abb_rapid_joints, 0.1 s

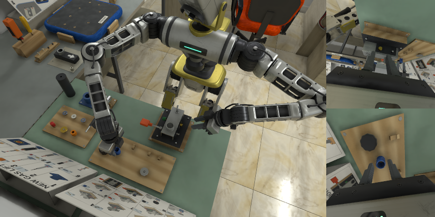R joints 90 26 -108 72 -85 73 -49, 532 -152 812, 0 0 -100, -100 -8 0, 40. L joints 74 76 -91 138 -84 43 -33, 295 119 885, 5 -68 -74, 100 8 0, 30. Torso joints 359. Base. Camera 766 188 1665, -51 -25 -83, -45 89 1
T_ROB_R: MoveAbsJ [89.5,26.0,-107.7,72.4,-84.7,72.9,-48.8], vmax, fine, tool0;
T_ROB_R: g_MoveTo 39.8;
T_ROB_L: MoveAbsJ [73.7,75.6,-91.3,137.9,-83.7,43.3,-32.8], vmax, fine, tool0;
T_ROB_L: g_MoveTo 30.4;
Set_torso [359.1];
Set_base [0.0,0.0,0.0];

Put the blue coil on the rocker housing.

T_ROB_R: MoveAbsJ [88.2,25.6,-108.1,71.7,-85.4,71.6,-48.9], vmax, fine, tool0;
Set_base [0.0,0.2,0.0];
